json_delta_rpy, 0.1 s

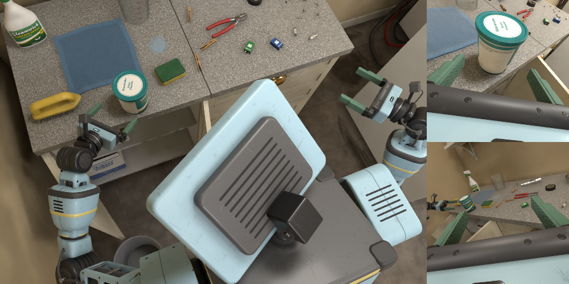R 376 -401 1163, 84 54 -7, 53 -84 -12, 110. L 593 249 1005, 64 -66 -41, -72 -69 0, 110. Camera 92 204 2012, 29 -19 -94, -37 -93 7

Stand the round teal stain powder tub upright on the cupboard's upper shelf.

{"right": {"position": {"x": 0.0, "y": 0.1, "z": 0.0}}, "left": {"position": {"x": 2.9, "y": -2.4, "z": -2.8}, "rotation": {"roll": -0.1, "pitch": -0.3, "yaw": 0.0}}}
